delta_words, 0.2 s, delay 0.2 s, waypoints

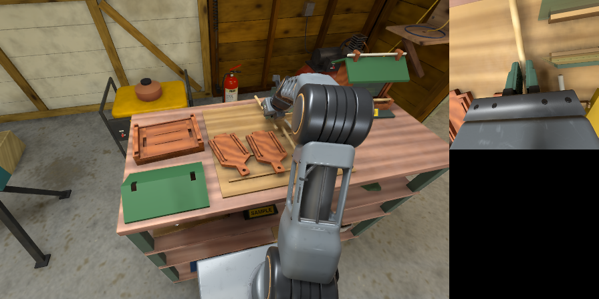R 178 511 654, -14 86 50, 97 1 26, 10. Base. Head -12 48. Camera 1427, 0 74 67, 100 0 0

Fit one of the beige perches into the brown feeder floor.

R left 52 up 37 near 3 tipaway 2 ccw 14 tipright 1 close 10 B500500500
